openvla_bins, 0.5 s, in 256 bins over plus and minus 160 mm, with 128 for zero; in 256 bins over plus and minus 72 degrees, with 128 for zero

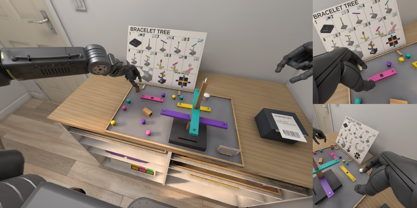R 345 -80 336, -49 65 58, -18 -72 67, 20, tips 13 16 105, 13 62 105, 5 36 62, -9 34 56, -18 33 50. L -78 -93 559, 42 66 63, -18 74 -65, 20, tips 13 -17 105, 13 -62 105, 5 -37 62, -8 -34 55, -18 -33 50. Base. Camera 493, 0 -67 -74

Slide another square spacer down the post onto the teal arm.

128 128 128 128 128 128 63 128 128 128 128 128 128 128 128 128 128 128 128 128 128 128 97 110 185 127 107 94 62 128 128 128 128 128 128 128 128 128 128 128 128 128 128 128 128 128 128
